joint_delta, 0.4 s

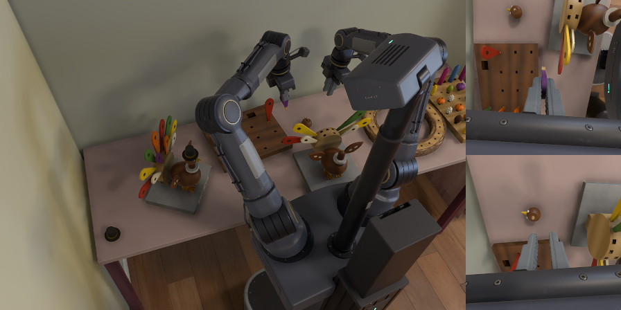R joints -1 24 -7 91 -10 64 -90, 481 -257 212, 1 14 -99, -100 1 0, 16. L joints -8 35 43 81 -28 81 139, 427 -31 327, -3 -21 -98, -100 10 1, 6. Torso joints 526. Base. Camera -413 538 1318, 55 -25 -79, -42 -91 0

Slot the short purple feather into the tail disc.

L457512526604508370585494 B500500500
